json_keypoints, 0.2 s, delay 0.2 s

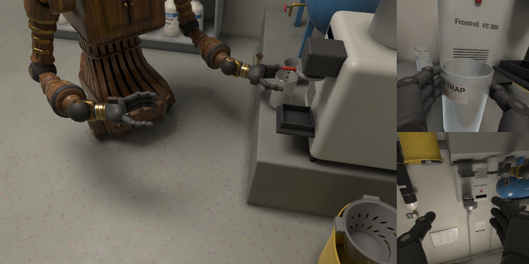R 480 -109 474, 57 82 0, -82 57 0, 104, tips 0 -62 145, 23 60 146, 0 60 146, -23 60 147. L 557 453 422, 87 50 0, 50 -87 0, 77, tips 0 53 145, 23 -42 146, 0 -42 147, -23 -42 146. Camera 1199 -434 1166, -57 42 -71, 57 82 2
{"right": {"points": [411.6, -207.6, 473.9, 531.2, -144.7, 473.9, 429.3, -73.6, 474.5], "thumb": [0.0, -61.7, 144.8], "index": [23.0, 59.9, 146.3], "middle": [0.0, 60.3, 146.4], "ring": [-23.0, 59.6, 146.9]}, "left": {"points": [453.3, 392.7, 422.2, 581.5, 410.4, 421.5, 533.0, 494.8, 421.8], "thumb": [0.0, 52.9, 144.8], "index": [23.0, -42.2, 146.5], "middle": [0.0, -42.1, 146.6], "ring": [-23.0, -42.0, 146.5]}}

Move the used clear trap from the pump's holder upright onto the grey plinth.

{"right": {"points": [411.6, -207.7, 473.8, 531.3, -144.9, 474.0, 429.1, -73.7, 474.5], "index": [23.0, 60.7, 146.8], "middle": [0.0, 60.8, 146.9], "ring": [-23.0, 59.9, 146.9]}, "left": {"points": [454.2, 393.7, 402.2, 578.8, 417.7, 401.7, 537.8, 489.1, 401.8], "thumb": [0.0, 14.9, 139.0], "index": [23.0, -20.3, 143.4], "middle": [0.0, -20.1, 143.5], "ring": [-23.0, -20.1, 143.4]}}
